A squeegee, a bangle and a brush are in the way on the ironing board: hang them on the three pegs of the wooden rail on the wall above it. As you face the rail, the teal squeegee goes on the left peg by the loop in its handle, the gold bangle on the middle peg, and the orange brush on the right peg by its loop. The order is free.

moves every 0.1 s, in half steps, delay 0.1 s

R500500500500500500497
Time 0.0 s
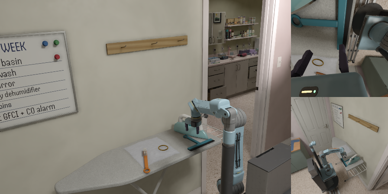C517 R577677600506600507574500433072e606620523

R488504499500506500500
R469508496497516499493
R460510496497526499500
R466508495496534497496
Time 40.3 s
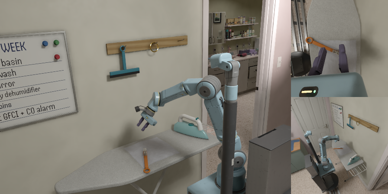C517 R482643565438577488438461568033e574577523

R507542478499468480500
R507542478500468479500
R505542479500468479500
R506540481500468482500
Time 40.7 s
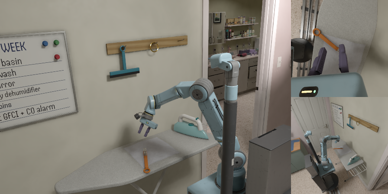C517 R483653561455586475418472550033e566580525

R507540483501468481500
R507540483501466481500
R506544481502466483500
R508548480502466483500
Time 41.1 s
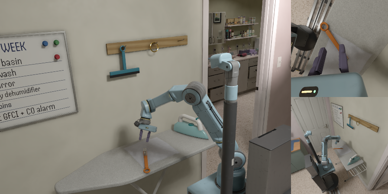C517 R485661557475591467405484527033e557584527

R508556477502466483500
R507566478503468485500
R508580477504472486500
R508590477505476488500
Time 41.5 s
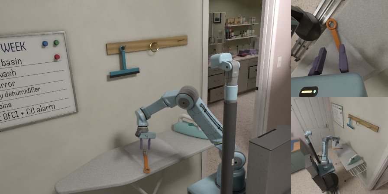C517 R487677551497594465400497500033e546591527

R504584482503484492500e455534492
R502568490e465528494
R501540497
R500514500
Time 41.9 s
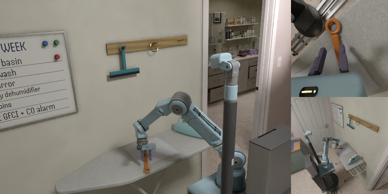C517 R487691549503594466400500493033e539597526

hold
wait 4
R499498498
hold
R498500501
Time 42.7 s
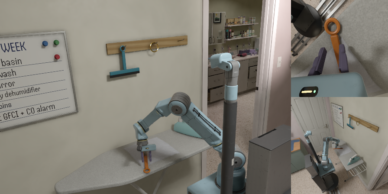C517 R487692549503594466400500493033e538597526

hold
hold
R501514502500502500500
R500528504500504500500
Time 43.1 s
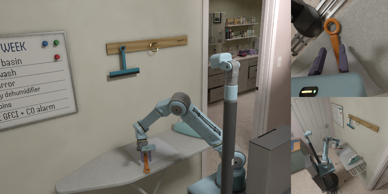C517 R487692549502594467400500493033e538598527

R499534503500504500500
R500532500500502500496
R503524501
R503514501
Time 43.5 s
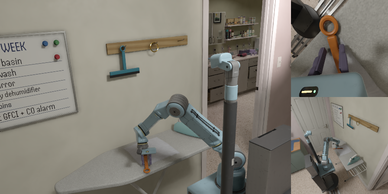C517 R487698549502594466400500495033e535600527

hold
hold
R503504501500500500471
hold
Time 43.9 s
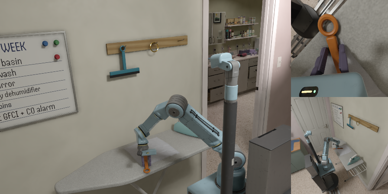C517 R487700549502594466400500495029e535601528

hold
hold
hold
hold
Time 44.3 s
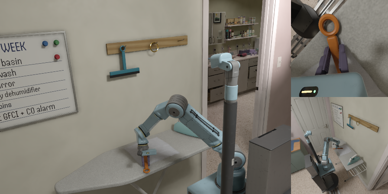C517 R487700550501594466400499495021e535601528

R502502499
R500492500
R500478500
R500456500
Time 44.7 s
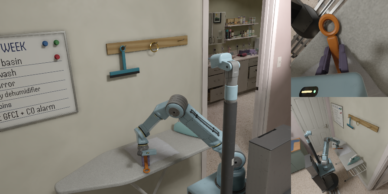C517 R487699550502594466400500495020e535600528

R500446500
R500462500
hold
hold
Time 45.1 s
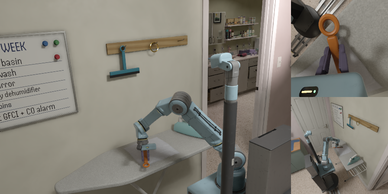C517 R487690549501594466400500495020e540596527

R500500500
R502496504
R515476519
R531454538499502503500
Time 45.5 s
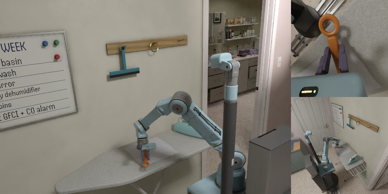C517 R488688551502594466400500495020e541595528

R541438553497508508500
R546430562497512511500
R549426562495516516500e563460521
R546426562494520519500
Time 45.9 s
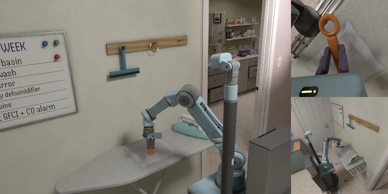C517 R497676562493593465400493502020e550589532

R541430557492524523500
R537436553492526524500
R532440549492526524500
R531442547492526527500
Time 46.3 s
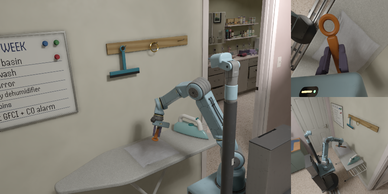C517 R506661574470588463405477521020e565581536

R532444549492526527500
R531444547492526524500
R531444547492526524500
R531444547491526525500
